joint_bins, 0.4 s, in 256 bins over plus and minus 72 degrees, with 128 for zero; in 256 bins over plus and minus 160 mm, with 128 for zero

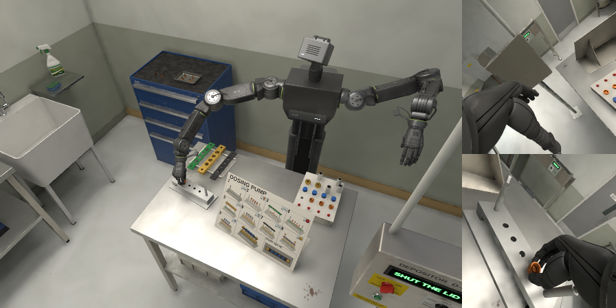R joints 78 68 -107 56 128 -32 -39, 552 -550 962, 0 1 -100, 99 13 0, 15, tips 12 24 104, 19 52 105, 5 52 105, -9 36 47, -19 35 43. L joints 37 117 -17 118 108 -64 19, 392 412 1303, 0 0 -100, -100 0 0, 81, tips 13 10 103, 18 -89 104, 3 -90 105, -11 -90 102, -24 -88 86. Torso joints 838. Base. Camera 1384 92 2197, -64 -27 -72, -34 94 -5

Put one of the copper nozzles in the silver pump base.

128 128 128 127 128 128 128 65 127 119 130 129 134 129 128 133 129 128 128 128 128 128 128 128 128 128 128 128 128 128 255 128 128 128 128 128 128 128 128 128 128 128 128 128 128 128 128 128 128 128
